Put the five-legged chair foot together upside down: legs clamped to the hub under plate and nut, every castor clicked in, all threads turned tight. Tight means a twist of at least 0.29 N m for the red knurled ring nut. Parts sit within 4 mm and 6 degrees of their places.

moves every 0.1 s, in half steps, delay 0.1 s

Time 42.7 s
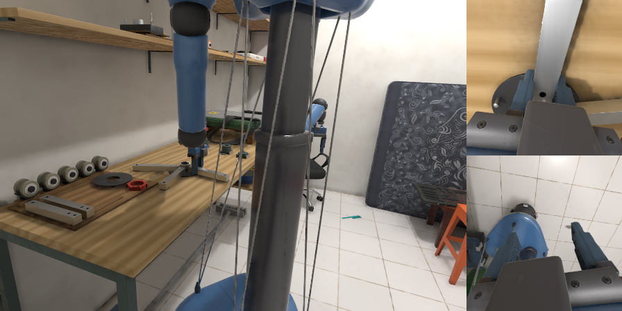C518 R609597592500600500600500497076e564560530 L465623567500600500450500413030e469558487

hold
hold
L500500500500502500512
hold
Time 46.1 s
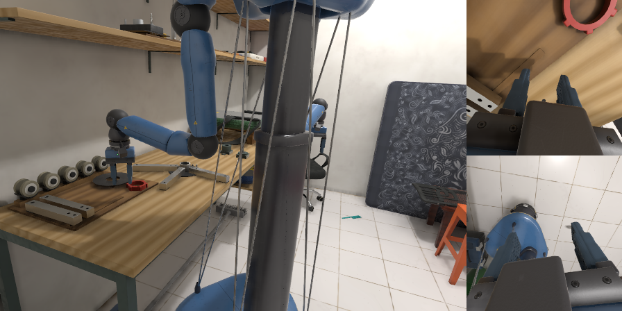C518 R609597592500600500600500497076e564560530 L404607484500600501594500535042e481560463

L438502419497432500500
L438502419497432500500
L439502423498434501500
L443504428498438501500
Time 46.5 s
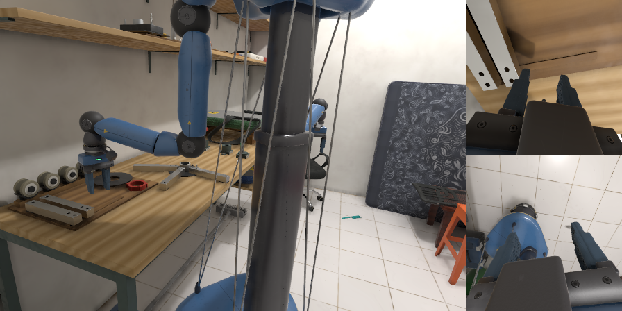C518 R609597592500600500600500497076e564560530 L391607467500600500563500577042e471561466

L457510445500452500500
L472514463500470500500
L488510482498486501500
hold
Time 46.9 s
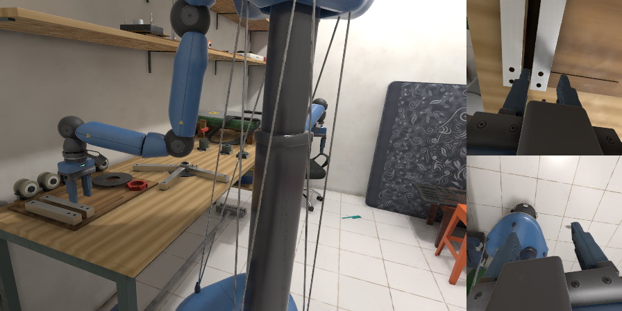C518 R609597592500600500600500497076e564560530 L383610456500600501536499593042e462560465

L500500500
hold
hold
hold
L500516500
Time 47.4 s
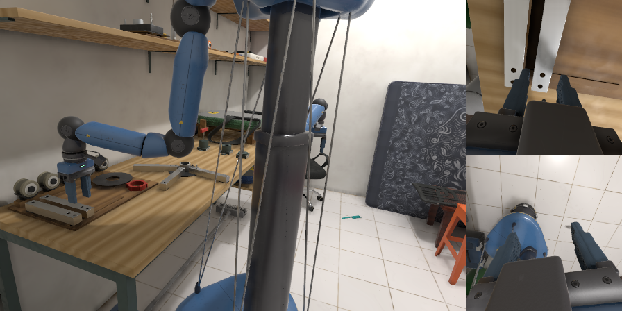C518 R609597592500600500600500497076e564560530 L383610456500600500536500593042e462560465

L500534500
L500540500
L500536500
L500534500
